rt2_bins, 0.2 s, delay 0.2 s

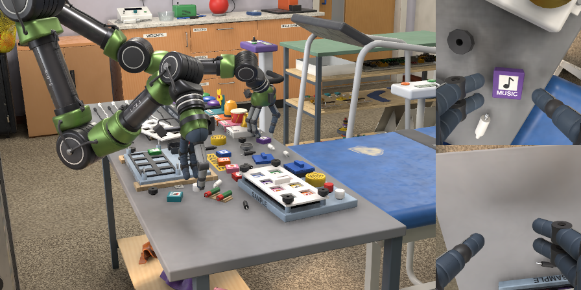R 378 -547 931, 0 0 -100, -4 100 0, 50, tips 0 -34 146, 12 33 147, -12 33 147. L 763 16 840, 0 0 -100, 94 33 0, 49, tips 0 33 145, 12 -33 147, -12 -33 147. Base. Camera 69 -1721 1387, 28 91 -30, 95 -30 -3

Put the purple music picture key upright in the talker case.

0 128 128 128 128 128 128 153 128 128 128 128 128 128 128 128 128 128 128 124 128 128 128 153 128 128 128 128 128 128 128 128 128 128 128 128
